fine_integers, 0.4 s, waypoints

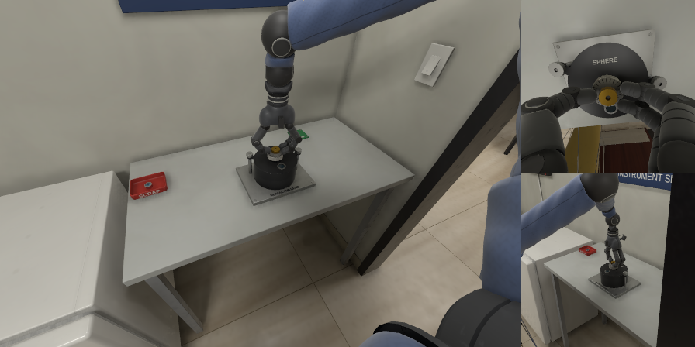R 698 -212 128, -1 -1 -100, -2 -100 1, 32, tips 0 -28 158, 15 27 160, -15 26 160. Base. Head -13 43. Camera 137 -25 569, 71 -17 -68, -23 -97 0
69834,-21162,12820,31329,-373,-83,3232,0,-2821,15813,1517,2705,16034,-1517,2618,15953,0,0,0,-2350,7419

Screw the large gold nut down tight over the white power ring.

69851,-21140,12844,29179,11428,-78,2224,0,-2687,15912,1517,1891,16037,-1517,1884,16030,-41,61,-1,-2345,7419
